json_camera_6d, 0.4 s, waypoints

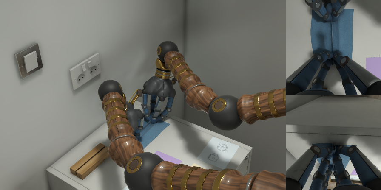R 42 94 1610, -19 93 33, 18 36 -92, 0, tips 0 -10 177, 13 3 177, 1 7 182, -12 -4 181. L -35 158 1522, 26 60 76, 95 -31 -8, 2, tips 0 10 183, 12 -2 182, 2 -11 178, -9 2 179. Camera 1775, -5 -82 -57
{"right": {"position": [0.042, 0.094, 1.610], "rotation": [0.965, 0.113, 0.235, 0.181, 0.360, -0.915], "gripper": 0.000, "thumb": [0.000, -0.010, 0.177], "index": [0.013, 0.003, 0.177], "middle": [0.001, 0.007, 0.182], "ring": [-0.012, -0.004, 0.181]}, "left": {"position": [-0.035, 0.158, 1.522], "rotation": [-0.188, -0.742, 0.644, 0.948, -0.308, -0.078], "gripper": 0.002, "thumb": [0.000, 0.010, 0.183], "index": [0.012, -0.002, 0.182], "middle": [0.002, -0.011, 0.178], "ring": [-0.009, 0.002, 0.179]}}

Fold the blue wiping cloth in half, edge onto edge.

{"right": {"position": [0.040, 0.047, 1.589], "rotation": [0.931, 0.204, 0.304, 0.210, 0.382, -0.900], "gripper": 0.000, "thumb": [0.000, 0.010, 0.164], "index": [-0.016, 0.000, 0.156], "middle": [0.000, -0.034, 0.153], "ring": [0.026, 0.000, 0.152]}, "left": {"position": [-0.047, 0.118, 1.494], "rotation": [-0.175, -0.812, 0.556, 0.963, -0.259, -0.075], "gripper": 0.000, "thumb": [0.000, -0.023, 0.163], "index": [-0.027, 0.000, 0.151], "middle": [0.000, 0.021, 0.155], "ring": [0.024, 0.000, 0.154]}}
